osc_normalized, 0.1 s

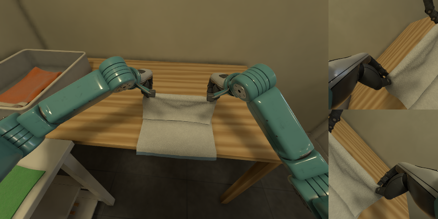R 624 -129 134, 24 3 -97, 96 15 24, 3, tips 17 34 124, 22 53 126, 5 51 125. L 626 116 134, 24 -4 -97, -96 15 -24, 2, tips 17 -32 125, 22 -50 126, 2 -49 126. Base. Head 6 46. Camera 185 8 495, 69 7 -72, 10 -99 0

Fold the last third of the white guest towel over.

[-0.043, -0.001, 0.015, 0.001, -0.018, 0.016, 1.00, 0.000, 0.000, 0.000, 0.000, 0.000, 0.000, 0.001, -0.006, 0.001, -0.046, 0.002, 0.020, -0.004, -0.028, -0.006, 1.00, 0.000, 0.000, 0.000, 0.000, 0.000, 0.000, 0.000, 0.000, 0.000, 0.000, 0.000, 0.000, 0.000, 0.000]
